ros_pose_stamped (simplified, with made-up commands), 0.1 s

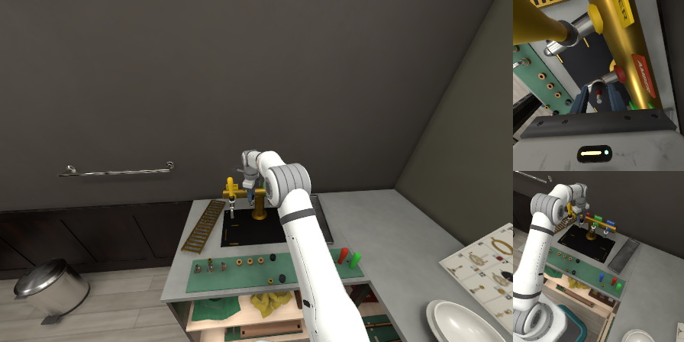R 688 278 224, 0 0 -100, 98 -18 0, 37. Base. Camera 13 162 806, 84 11 -53, 13 -99 0
pose: {position: {x: 0.6880, y: 0.2780, z: 0.2236}, orientation: {x: 0.769, y: 0.639, z: 0.000, w: 0.001}}
gripper: {position: 0.0365}
base: {forward: 0.0000, left: 0.0000, turn_left: 0.000}

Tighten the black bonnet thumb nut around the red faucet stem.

pose: {position: {x: 0.6882, y: 0.2780, z: 0.2243}, orientation: {x: 0.591, y: 0.806, z: 0.000, w: 0.000}}
base: {forward: 0.0001, left: 0.0000, turn_left: 0.000}
